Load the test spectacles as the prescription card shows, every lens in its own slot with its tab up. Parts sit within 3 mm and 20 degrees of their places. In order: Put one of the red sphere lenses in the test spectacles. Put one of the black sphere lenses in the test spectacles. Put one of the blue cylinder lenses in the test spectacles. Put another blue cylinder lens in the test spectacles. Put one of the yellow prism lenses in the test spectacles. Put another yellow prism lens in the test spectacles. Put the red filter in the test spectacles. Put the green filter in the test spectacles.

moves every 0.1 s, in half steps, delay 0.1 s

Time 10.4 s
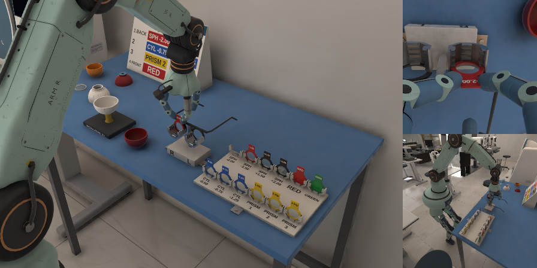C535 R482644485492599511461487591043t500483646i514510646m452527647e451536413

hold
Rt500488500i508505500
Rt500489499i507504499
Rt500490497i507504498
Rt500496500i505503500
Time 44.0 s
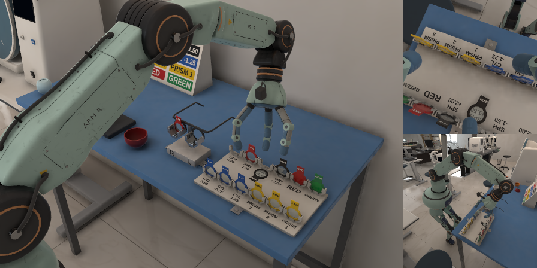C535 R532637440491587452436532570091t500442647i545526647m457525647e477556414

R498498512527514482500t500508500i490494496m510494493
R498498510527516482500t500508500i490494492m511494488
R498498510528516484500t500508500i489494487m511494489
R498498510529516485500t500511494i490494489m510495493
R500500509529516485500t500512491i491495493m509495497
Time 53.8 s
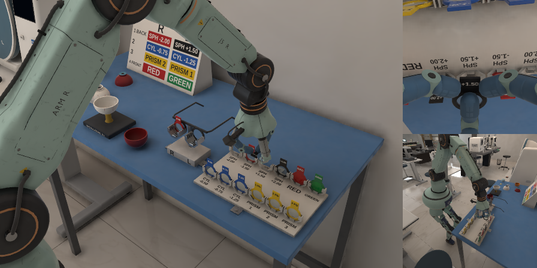C535 R532650450514598515473490596012t500482633i516509633m496502631e467535400

B528500500
R503504507 B532500500
B525500500
hold
hold
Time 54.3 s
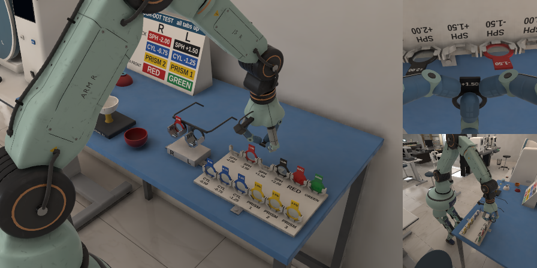C535 R538650462514598514473490596012t500482633i516509633m496502631e474535411

hold
hold
hold
hold
hold
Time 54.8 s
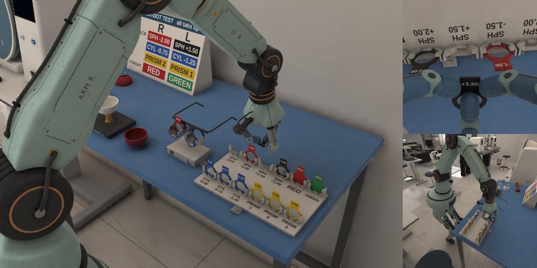C535 R538650460514598514473490596012t500482633i516509633m496502631e473535410

R500474500
R500450500
R499442498
R498452496499500503500
R498466494491498510500t500502499i497496497
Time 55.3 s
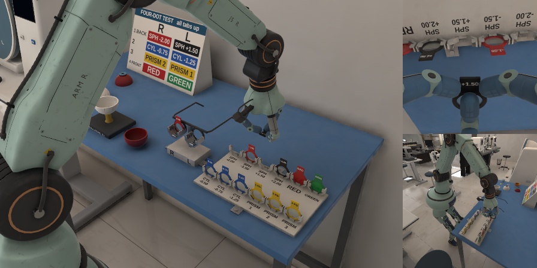C535 R537639460514598514473490596012t500482633i516509633m496502631e469531407

R495484489480496520500
R494496487477496523500
R494500485475496524500
R492500482475494524500
R492500482477494523500
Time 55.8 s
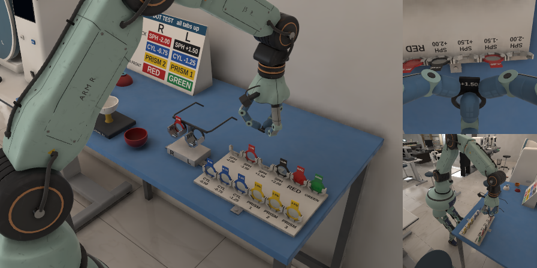C535 R535637455494600494470504595012t500481633i516509633m496502631e476538412

R493500483477496523500
R493502483478496525500
R492508486478496525500t500503498
R494514487480496524500
R496532491487498515500
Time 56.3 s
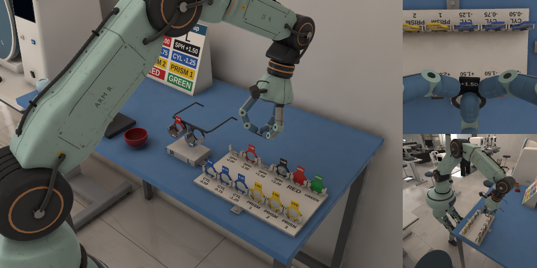C535 R532638450473593473464516592012t500481633i516509633m496502631e484550418

R498552494
R497564497
R500570500
R500572500
R500566500
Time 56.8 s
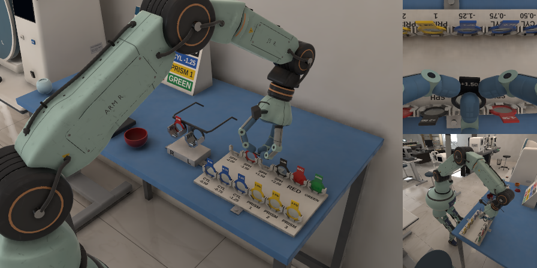C535 R532655449471591471464518591012t500481633i516509633m496502631e489558421

R500540500
R500514500
hold
hold
R502508504500498500500
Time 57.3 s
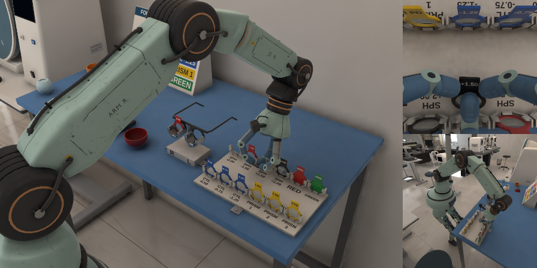C535 R532660449471591471464517592012t500481633i516509633m496502631e490560422

R504516505
R507516506
R507508506
R506498508
R506492508
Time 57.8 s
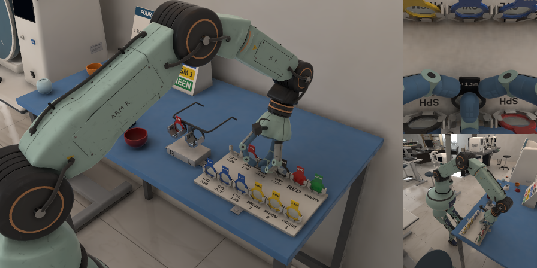C535 R534663451472591471463517591012t500481633i516509633m496502631e491563423

R505492507
R508492508
R508492508i498497498
R508492508
R508492509
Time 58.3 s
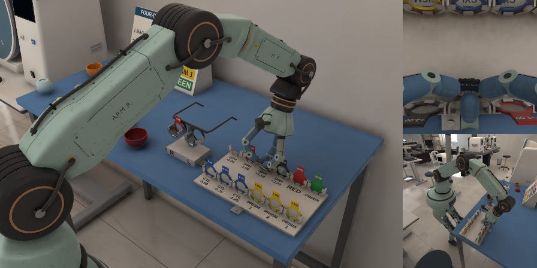C535 R535660453472591471463517591012t500481633i516509633m496502631e492565424

R508496509
R508496509
R507496510
R509498511
R508498509
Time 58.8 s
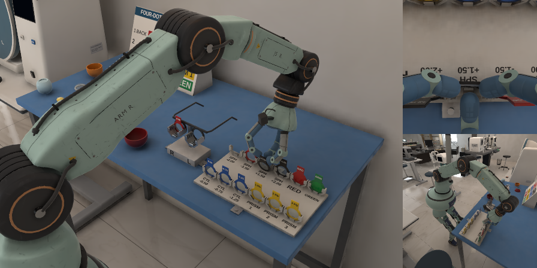C535 R538659456472591471463517591012t500481633i516509633m496502631e493568425

hold
R501500502
hold
hold
R500490500494500507500
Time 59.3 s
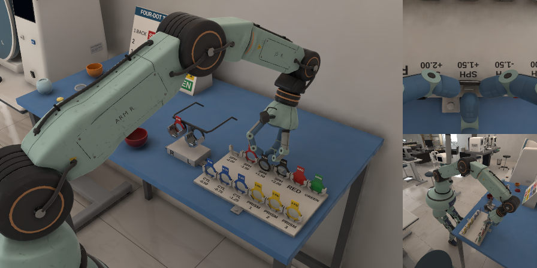C535 R538659457472591471463517591012t500481633i516509633m496502631e493569425

R503480501488498512500
R507476506484498513500
R508476509484498513500
R507486510t500504498i497496498m501500499
R506496508i496495497m502499499
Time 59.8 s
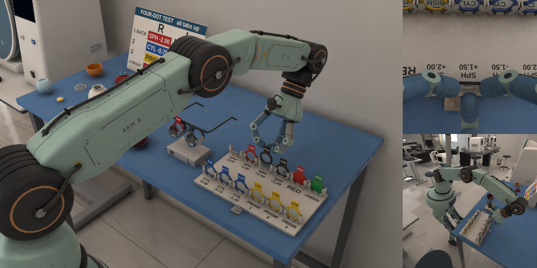C535 R539654458463584461460524588012t500481633i516509633m496502630e497584428

Ri497496498m501500500
Rt500503498i498497498m499500500
R500500500m499501501
hold
R500500500498500501500
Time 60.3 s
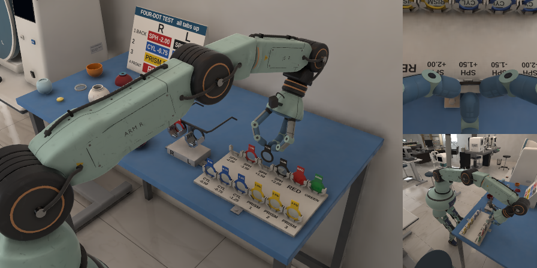C535 R540653459463584460460524588011t500482633i516510633m496502631e497586429

R500502500497500503500
R500504500497500503500
R500506500
R500508500498500501500
R500506500
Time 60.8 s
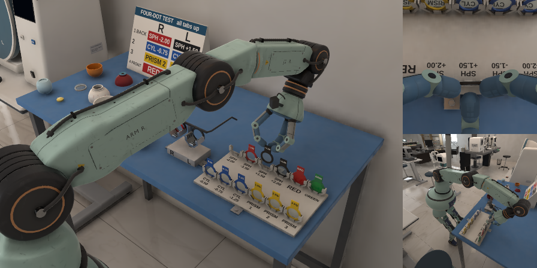C535 R540654459462583459459525588012t500482633i516510633m496503631e498591429

R500506500
R500508500
R500508500
R500506500
R500506500
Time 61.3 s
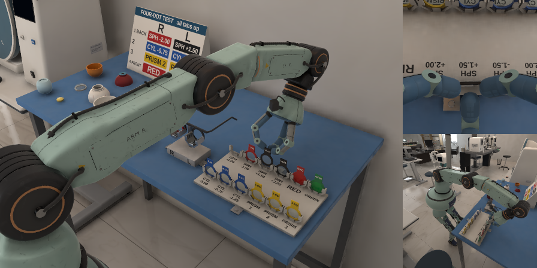C535 R540656459462582458459525588012t500482633i516510633m496503631e498592429

R500506500
R500506500
R500506500
R500506500
R500506500
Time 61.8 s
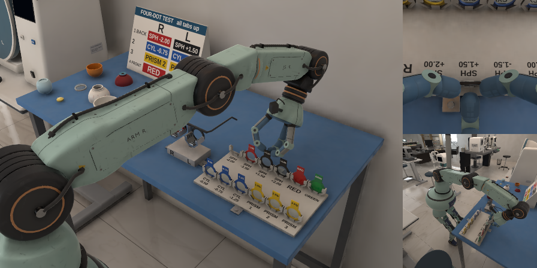C535 R540658459461582458459525588012t500482633i516510633m496503631e498593429

hold
R500502500
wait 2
Rt500502499
Rt500501500i499499500
Rt500499500i501501500m499501500
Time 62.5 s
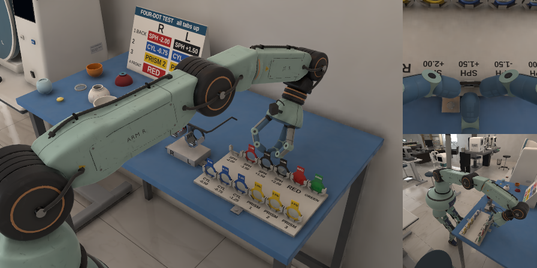C535 R540659458462582458459525588012t500482633i516510633m496503631e498593429

Rt500497500i503502500m497502500
Rt500494500i505503500m495503500
Rt500496500i504502500m486508501
Ri502500500m487507502
hold
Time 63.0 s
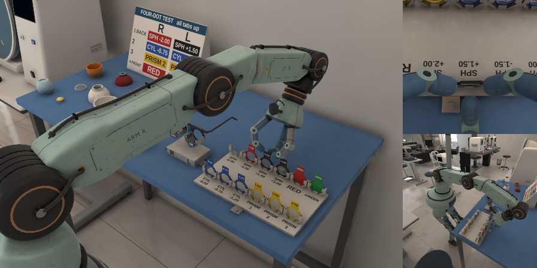C535 R540659458462582458459525588025t500477633i520512633m488508631e498593429

Rm495503501
Ri499500500
hold
Rm499500500
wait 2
R500498500
R500494500
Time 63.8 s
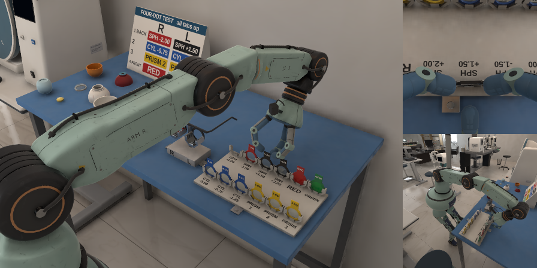C535 R540658459462582458459525588030t500477633i520512633m480511633e498593429

R500490500
R500486500
R500484500
R500482500
R500480500
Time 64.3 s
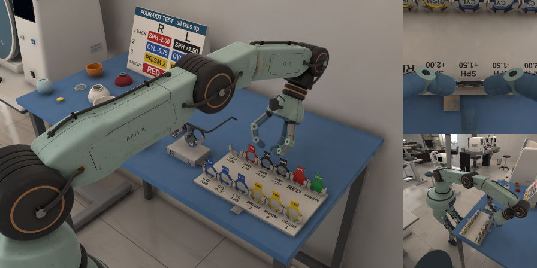C535 R540655459462582459459525588030t500477633i520512633m480511633e498591429

R500480500
R500480500
R500480500
R500480500504500498500
R498480501507500495500
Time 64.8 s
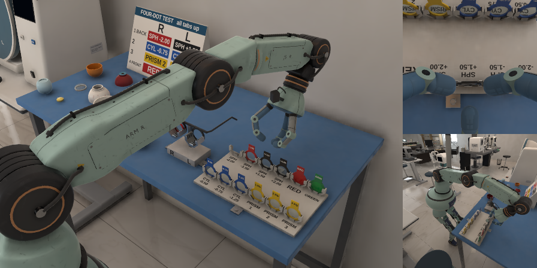C535 R540649459462583459459524588030t500477633i520512633m480511633e497587429

R497480499512500488500
R497480499516500482500
R499476498522502480500
R499478498525502478500
R499478498526500475500
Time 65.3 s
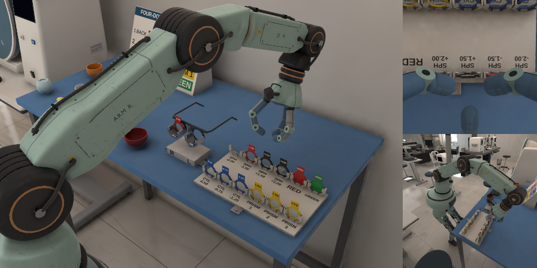C535 R540644459475594475463515592030t500477633i520512633m480511633e490561423

R497478497526500474500
R497478497525502476500
R497478499524502479500
R497480499520502480500
R499480498515500485500
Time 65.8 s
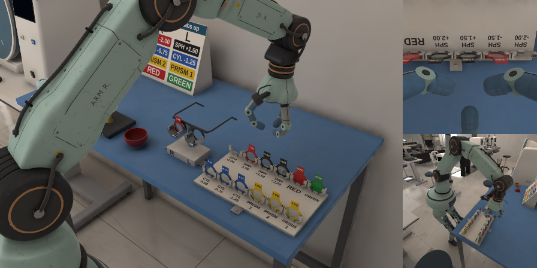C535 R540638459496600497466502594030t500477633i520512633m480511633e478541413

R500482500509500492500
R501486502
R501490502
R500492500
R500496500
